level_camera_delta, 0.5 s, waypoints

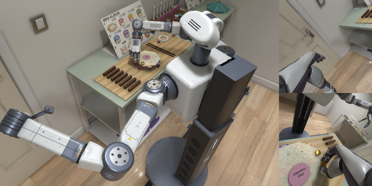R -1 857 1136, 0 100 -1, -13 -1 -99, 17, tips 15 29 125, 24 62 126, 6 62 125, -10 40 66, -22 39 59. L -410 702 449, 0 100 0, 58 0 -81, 96, tips 15 12 123, 21 -106 124, 4 -106 125, -13 -107 122, -28 -104 102. Base. Camera 925, 1 72 69, 100 -1 0

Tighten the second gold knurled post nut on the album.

R499500500501544499483t502519493i498491497m500492496r500500497l501500498 L500500500 B500500500
